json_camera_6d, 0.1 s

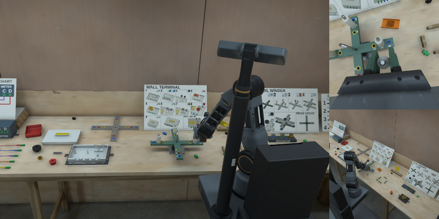R 199 145 1591, -5 25 97, 100 3 4, 25. Base. Camera 978, 4 -89 -45
{"arm": {"position": [0.199, 0.145, 1.591], "rotation": [0.016, -0.967, 0.255, 0.999, 0.028, 0.041], "gripper": 0.025}, "base": [0.000, 0.000, 0.000]}

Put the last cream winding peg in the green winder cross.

{"arm": {"position": [0.150, 0.159, 1.567], "rotation": [-0.032, -0.967, 0.255, 0.995, -0.006, 0.101], "gripper": 0.014}, "base": [0.000, 0.000, 0.000]}
